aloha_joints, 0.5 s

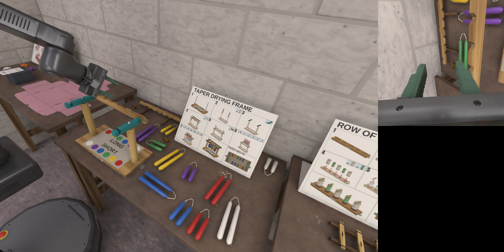R joints 30 16 104 60 26 13, 498 -193 297, 76 0 -65, -65 0 -76, 44. Torso joints 448. Base. Camera 82 -803 649, 69 39 -61, 54 -84 8
[0.525, 0.282, 1.821, 1.045, 0.459, 0.218, 0.40, 0.448, 0.000, 0.000, 0.000]

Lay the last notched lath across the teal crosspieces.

[0.332, 0.369, 1.662, 0.231, 0.688, 1.073, 0.40, 0.448, 0.000, 0.000, 0.000]
